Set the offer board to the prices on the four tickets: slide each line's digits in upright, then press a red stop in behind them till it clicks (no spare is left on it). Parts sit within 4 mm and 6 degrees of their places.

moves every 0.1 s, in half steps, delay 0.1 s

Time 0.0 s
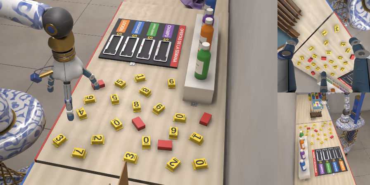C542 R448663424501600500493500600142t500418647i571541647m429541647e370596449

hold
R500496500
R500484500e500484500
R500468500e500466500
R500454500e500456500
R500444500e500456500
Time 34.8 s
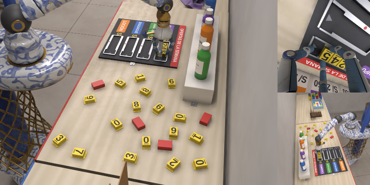C542 R526725569501600500523500597047t500461647i526512650m474511650e455626550

R500494500t500499500i501501500m499501500
R499480498t500497500i501501500m499501500
R498464490500498500500t500496500i502502499m498502499
R495454463498496501500t500495500i504503499m497503499
R493454431494496502500t500493500i508506498m492506498
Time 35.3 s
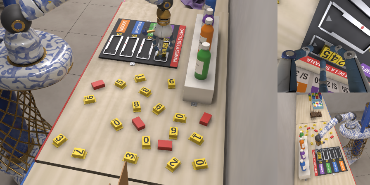C542 R526720567501600500522500598053t500458647i528513649m472513650e454621548

R490470398493494503500t500496500i507506498m493506498
R488490377491490504500t500499500i504504498m495505498e496468458
R486500367490488502500t500503500i500502499m499502499e498474458
R486500367490490502500t500504500e499478455
R486498367490490502500t500505500
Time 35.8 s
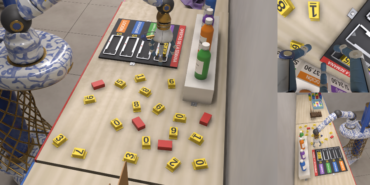C542 R523716538500600493514507599066t500455647i534519647m466519647e453612537

R486500367490490502500t500505500
R486500367490490502500t500504500
R486500367487490501500
R487500369487490501500
R485500370489490500500
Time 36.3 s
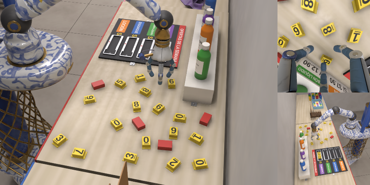C542 R520716503500599483505517598062t500461647i534519647m466519647e453609523

R486498367489488500500e500500452
R486498367489488500500e500504452
R487500369489490500500e500508448
R486500367488490498500e499510444
R486500367488490498500e498514442
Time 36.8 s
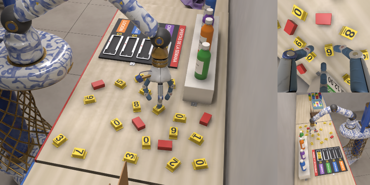C542 R517715468501597475495525597062t500461647i534519647m466519647e453611508

R487500369488490498500e497518441
R487500369488490498500e495522437
R487500369490490498500e493526436
R487502375490490498500
R487506386490490498500
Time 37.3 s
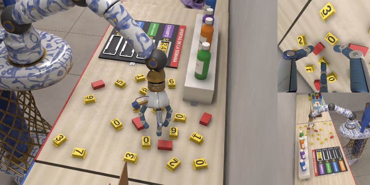C542 R514715433505594466487534593062t500461647i534519647m466519647e452617492

R490512413491492499500
R494518444493494499500
R497516473
R500508489
hold
